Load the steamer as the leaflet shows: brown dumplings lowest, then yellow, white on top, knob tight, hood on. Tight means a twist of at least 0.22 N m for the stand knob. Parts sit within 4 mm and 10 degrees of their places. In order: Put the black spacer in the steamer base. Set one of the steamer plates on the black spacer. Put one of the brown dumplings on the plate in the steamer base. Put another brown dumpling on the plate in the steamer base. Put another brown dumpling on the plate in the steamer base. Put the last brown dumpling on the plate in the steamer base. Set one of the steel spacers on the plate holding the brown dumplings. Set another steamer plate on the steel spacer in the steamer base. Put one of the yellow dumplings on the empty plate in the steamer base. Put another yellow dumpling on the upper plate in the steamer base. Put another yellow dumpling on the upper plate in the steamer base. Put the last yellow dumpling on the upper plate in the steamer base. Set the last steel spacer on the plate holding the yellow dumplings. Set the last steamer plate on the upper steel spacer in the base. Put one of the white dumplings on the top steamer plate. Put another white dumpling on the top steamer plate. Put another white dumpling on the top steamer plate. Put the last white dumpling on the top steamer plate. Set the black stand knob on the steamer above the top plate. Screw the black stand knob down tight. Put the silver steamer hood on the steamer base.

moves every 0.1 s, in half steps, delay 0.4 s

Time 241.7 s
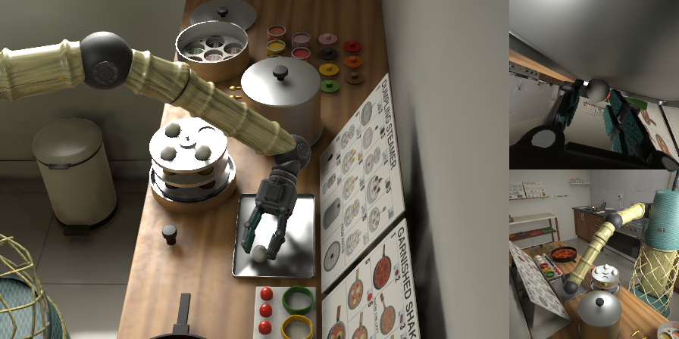C545 R494829524468537413594500465046e419731563

R498460500508500498500e500446486
R498478498516500494500
R500492498524502491500
R498494500526502491500
R498494500528500489500
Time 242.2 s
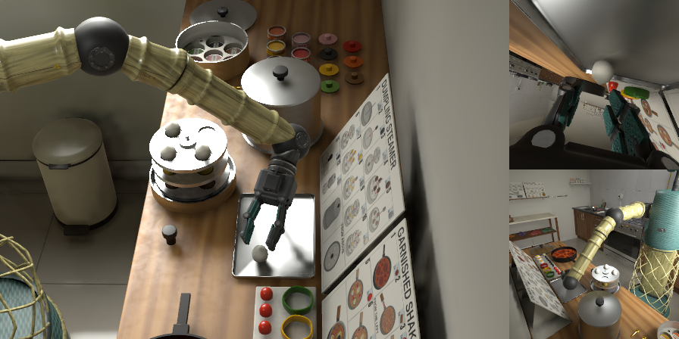C545 R494820524468539414594500466046e419723563

R498498500536500485500
R498502500544500483500
R498502498550500483500
R498504498554502481500
R498504498556502481500
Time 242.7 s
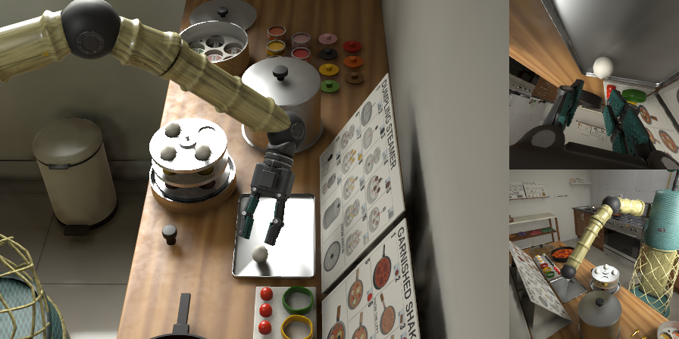C545 R493818524473561425594500466046e419707555

R498504500556500481500
R500502500554500481500
R500502500550500481500
R500500500540500485500e473496379
R498500500530502489500
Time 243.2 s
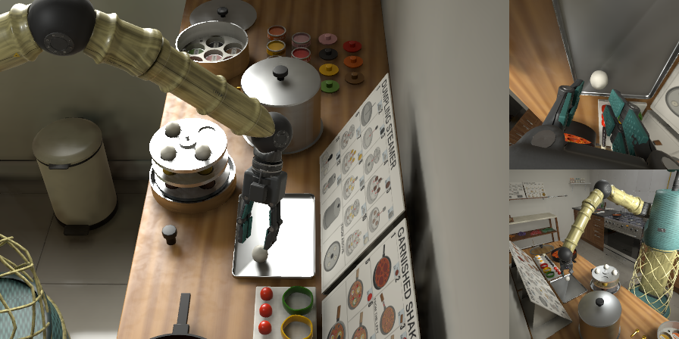C545 R493819523486592463594500465046e415686530

R500500500518502494500
hold
hold
hold
hold
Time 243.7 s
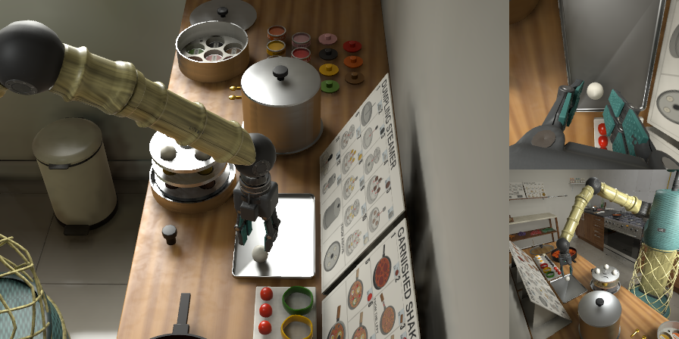C545 R493820523500600499594500465046e408681499

hold
R498502498
hold
hold
hold
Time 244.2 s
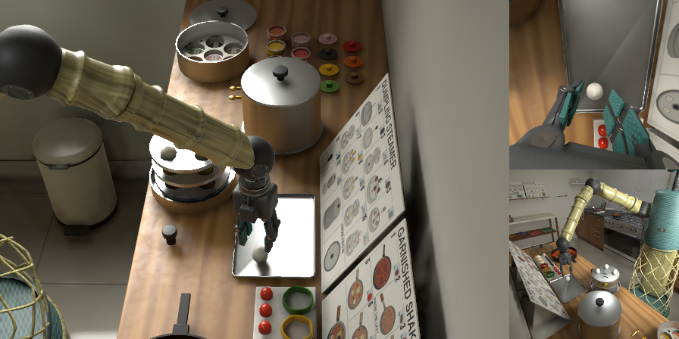C545 R493820523500600500594500465046e407682496

R500518498500500500497
R502536498
R504540498
R504534500
R498528502
R496522502
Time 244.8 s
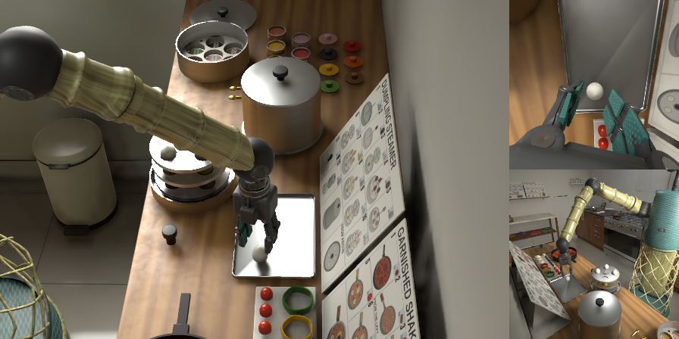C545 R493822523500600500594500465046e408683496

R498514502
hold
hold
hold
hold
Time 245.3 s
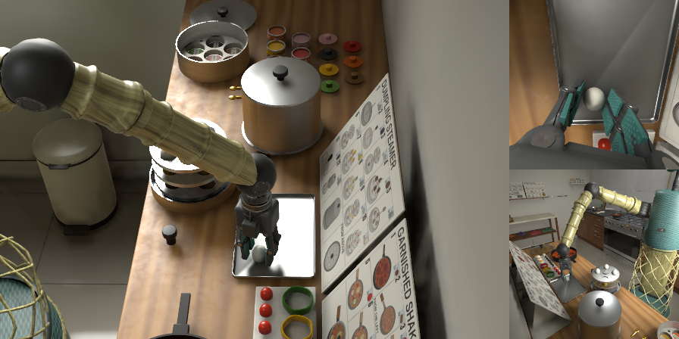C545 R493831522500600500594500465043e411690497

R500498500
R500498500
R502496502
hold
hold
hold
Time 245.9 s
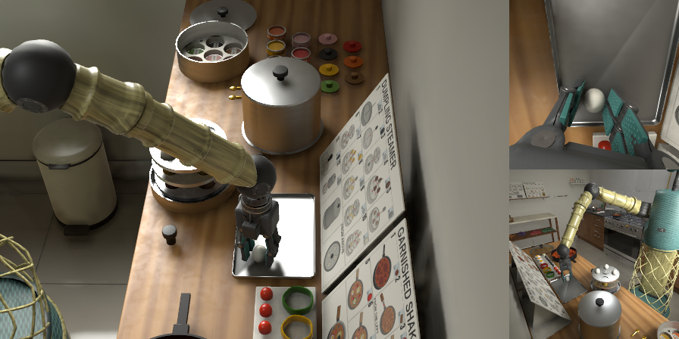C545 R494832522500600500594500465043e411690497

R498500500500500500490
hold
hold
R500498502
hold
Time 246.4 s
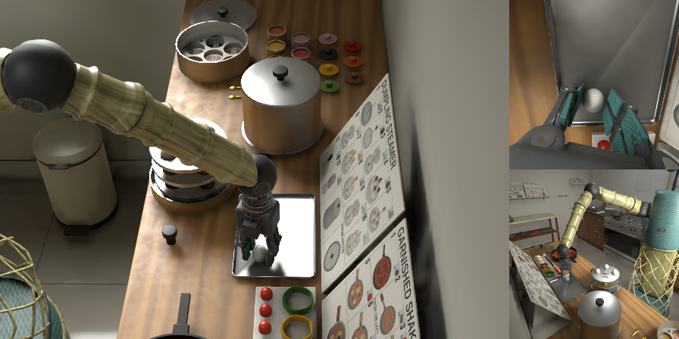C545 R494832522500600500594500465043e411690497

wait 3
R498496500
R498480500
R500460500
R500444502
R498442502
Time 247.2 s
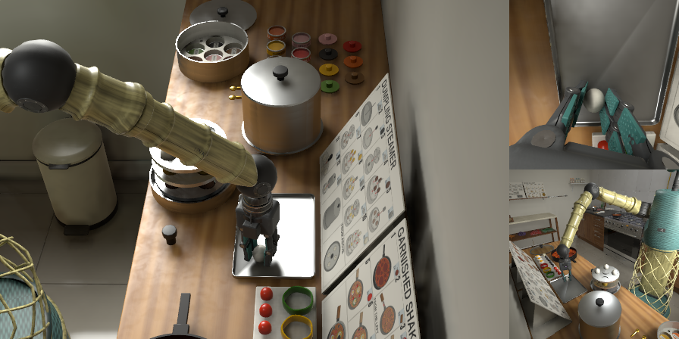C545 R494832522500600500594500465033e411690497

R498464502
R498488500
hold
hold
hold
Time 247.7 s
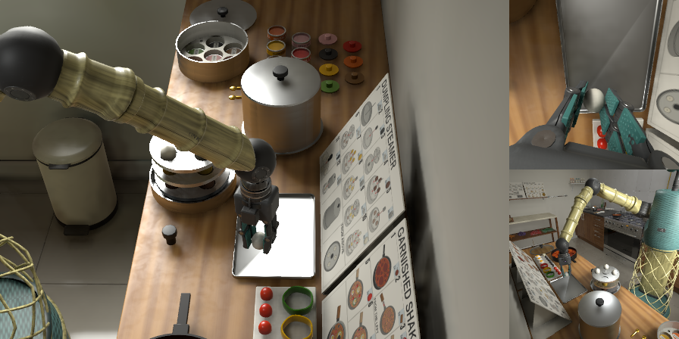C545 R494820523500600500594500465033e408683496

hold
hold
R498500502
hold
hold
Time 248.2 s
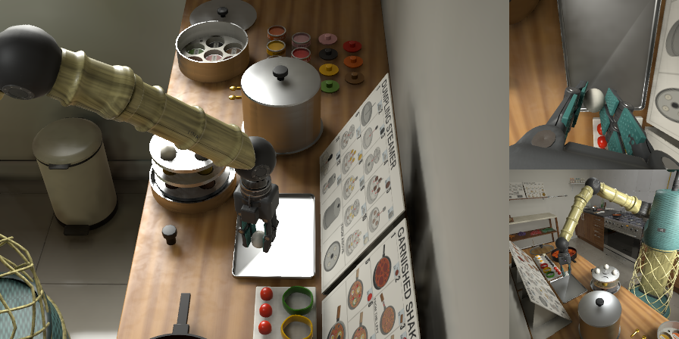C545 R494820522500600500594500465033e407682496

hold
R491486522
R481472544500502500500
R472458563500504500500
R466450573500506500500e485450534
R464448579500506500500e483448538
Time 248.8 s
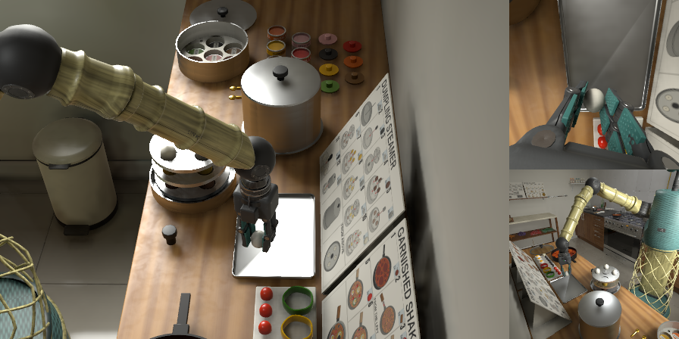C545 R494820522500600500594500465033e407682496

R464450581500506500500e483450544
R464452581500506500500e481452546
R464452581500504502500e481454546
R462452581500504502500e481456546
R464454583500506500500e479460549
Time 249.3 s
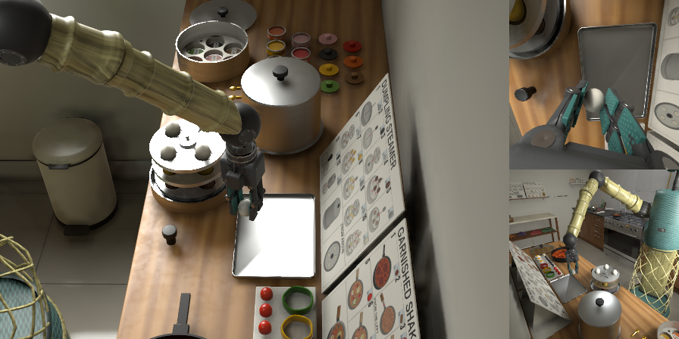C545 R486809539500600500592500461033e404670505

R462462585500506502500
R462468585500506502500
R466480575500506500500
R472490567500504500500
R472498563500504502500
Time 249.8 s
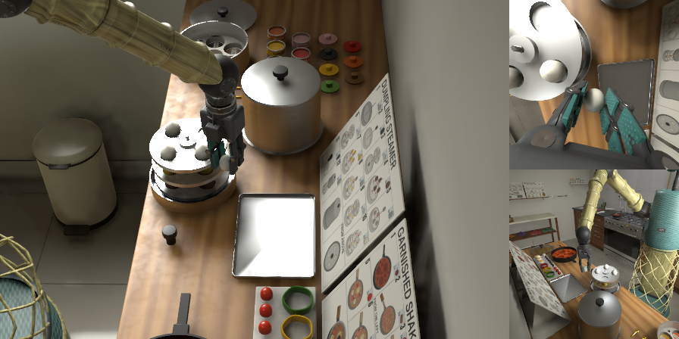C545 R476796562501600500590499456033e398657519

R474500561500506502500
R475506555
R479514543502502500500
R489526524
R498534508
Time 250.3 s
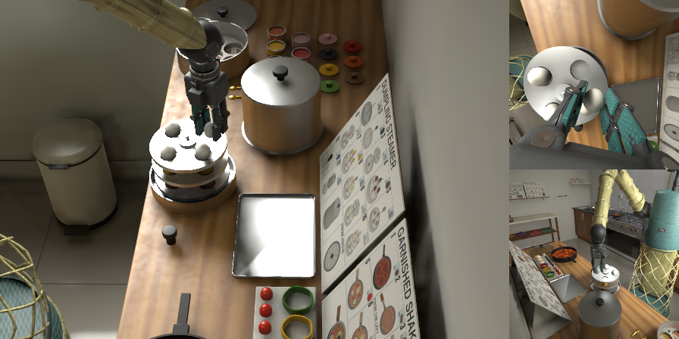C545 R467791582500600499588500452033e394651533

R500534500500500500500
R500528500
R498516502
hold
hold
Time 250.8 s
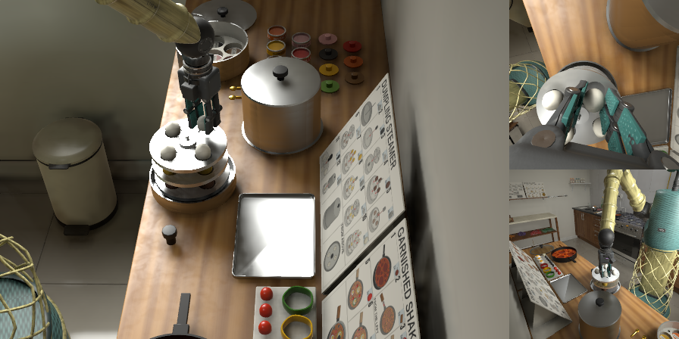C545 R463797592500600500587500450033e396653541

hold
hold
R500498500
hold
R500500498
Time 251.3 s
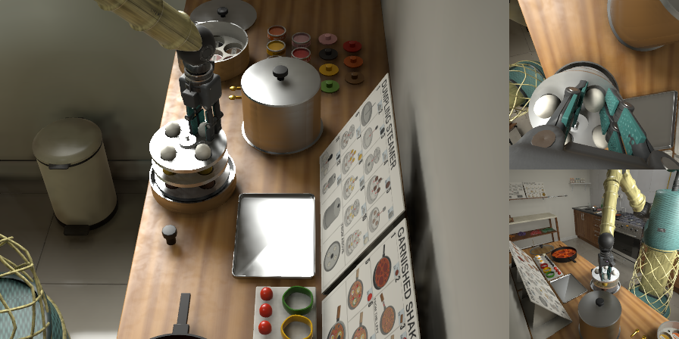C545 R463801592500600500587500450033e397655543

hold
R500500500
hold
hold
R500500504
R502500508
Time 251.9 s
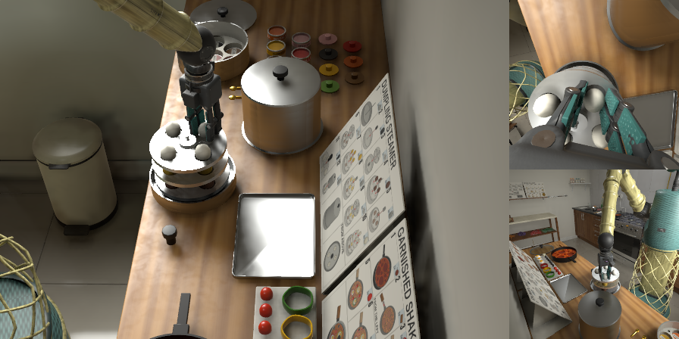C545 R463801592500600500587500450033e397655542

hold
R500498502
hold
hold
hold
R500500500500500500510
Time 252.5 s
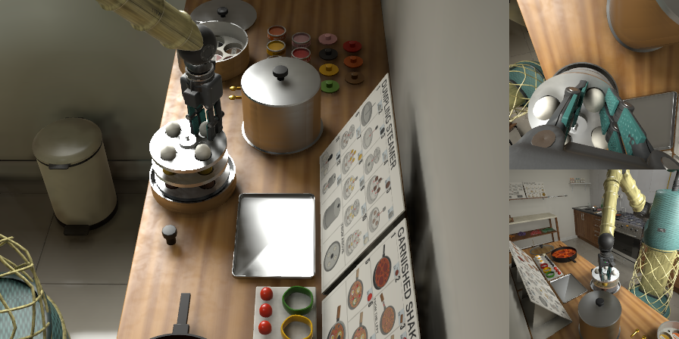C545 R463801593500600500587500450033e397655543

hold
hold
hold
R500496502
R500476502
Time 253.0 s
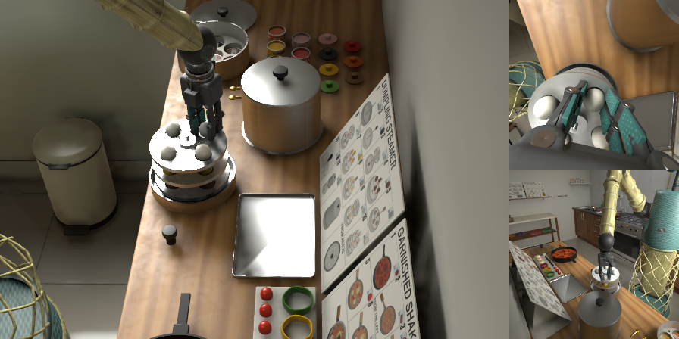C545 R463801592500600500587500450040e397655543

R498456498
R492456486500496500500
R487470472500490500500e487478460
R483484452500482500500
R476492437500478500500
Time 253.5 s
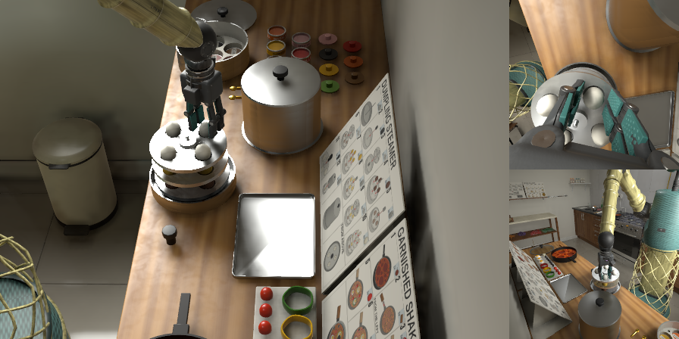C545 R463797593500600500587500450043e396654542

R472494435500476500500
R472496435500476500500
R470506425500472500500
R468518415500468500500
R466532411500468500500
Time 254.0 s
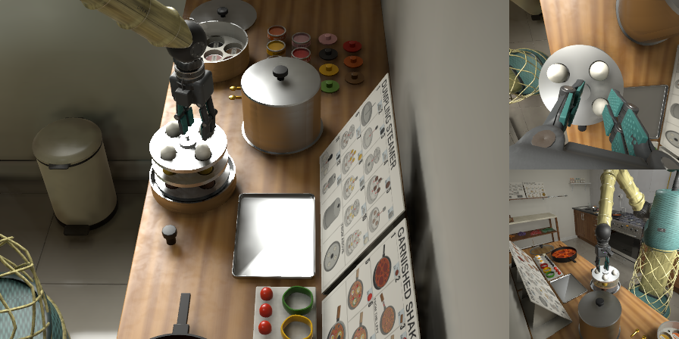C545 R459791580500600500593500463043e392648531

R466544413498470500500
R468554423498472502500
R472560433500474502500
R476566439500478500500e515534458
R479568445500480500500e517536470
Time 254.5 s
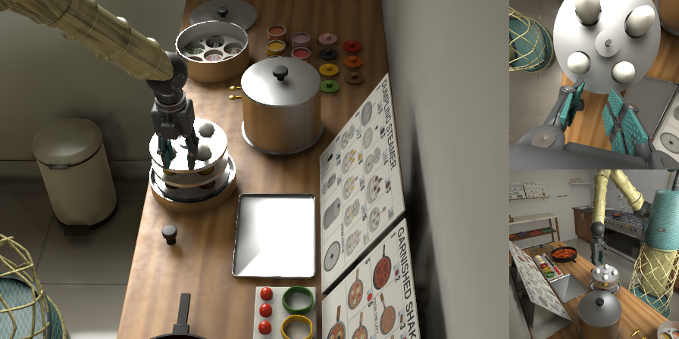C545 R450796558501600500600499490043e389646511

R481558456498484500500e518530482
R485542470498488498500e514522490
R492522486e508510496
R498506496e502504502
R500498500500500500500e498498500
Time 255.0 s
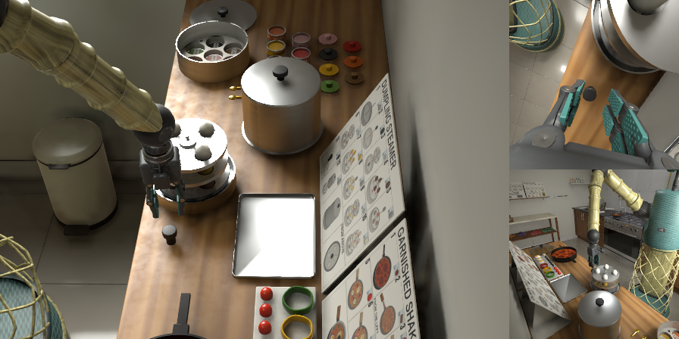C545 R443814540500600500599500513043e392655498

Re500500502
hold
R502502500500500500511
R506516500
R508532500
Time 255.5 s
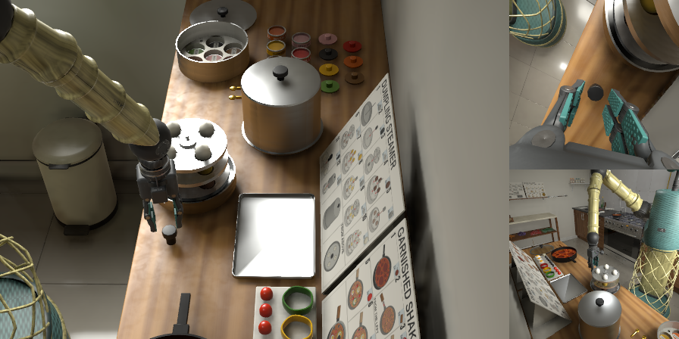C545 R442818537500600500599500517043e394658496

R504536502
R502532502
R500528500
R498524500
hold
